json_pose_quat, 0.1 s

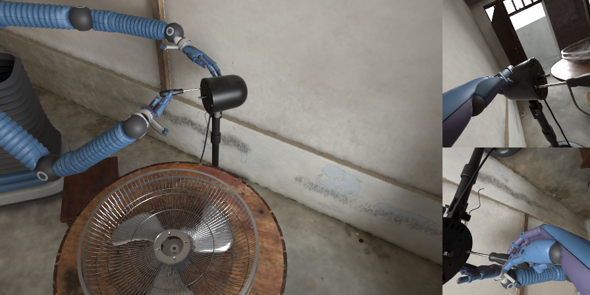R 895 -444 830, 75 57 34, -12 61 -78, 19, tips 14 25 144, 23 57 142, 6 61 142, -9 36 58. L 1039 -349 819, 4 -54 -84, -68 60 -41, 6, tips 62 -120 84, 26 -136 133, 1 -146 137, -19 -135 133. Camera 765 -1476 1616, 23 65 -73, 96 -29 5
{"right": {"position": [0.895, -0.444, 0.830], "rotation": [0.807, -0.419, 0.395, -0.131], "gripper": 0.019, "thumb": [0.014, 0.025, 0.144], "index": [0.023, 0.057, 0.142], "middle": [0.006, 0.061, 0.142], "ring": [-0.009, 0.036, 0.058]}, "left": {"position": [1.039, -0.349, 0.819], "rotation": [0.087, 0.358, -0.891, 0.265], "gripper": 0.006, "thumb": [0.062, -0.120, 0.084], "index": [0.026, -0.136, 0.133], "middle": [0.001, -0.146, 0.137], "ring": [-0.019, -0.135, 0.133]}}

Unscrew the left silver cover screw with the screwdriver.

{"right": {"position": [0.896, -0.444, 0.830], "gripper": 0.004, "thumb": [0.015, 0.041, 0.144], "index": [0.022, 0.050, 0.139], "middle": [0.006, 0.051, 0.138]}, "left": {"position": [1.039, -0.350, 0.819], "thumb": [0.062, -0.121, 0.084], "index": [0.026, -0.136, 0.132]}}
